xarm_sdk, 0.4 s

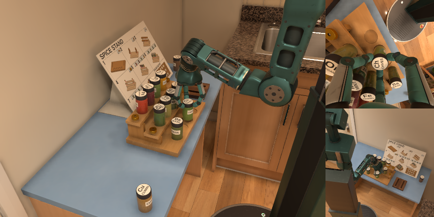R 320 -203 100, 0 1 -100, -13 99 1, 36, tips 0 -26 152, 23 13 152, -23 13 152. Base. Camera 382 666 680, 3 -82 -57, -100 -2 -3
arm.set_servo_cartesian([320.0, -203.0, 100.2, 179.5, 0.0, -172.4])
arm.set_gripper_position(209)
arm.move_thumb(0.0, -26.1, 152.4)
arm.move_index(23.0, 13.3, 152.4)
arm.move_middle(-23.3, 13.4, 152.4)
base.move(0.0, 0.0, 0.0)

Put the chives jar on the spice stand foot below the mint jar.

arm.set_servo_cartesian([320.7, -203.5, 90.1, 179.5, 0.1, -172.3])
arm.set_gripper_position(124)
arm.move_thumb(0.0, -15.6, 148.7)
arm.move_index(8.0, 7.3, 146.4)
arm.move_middle(-8.3, 6.4, 146.4)
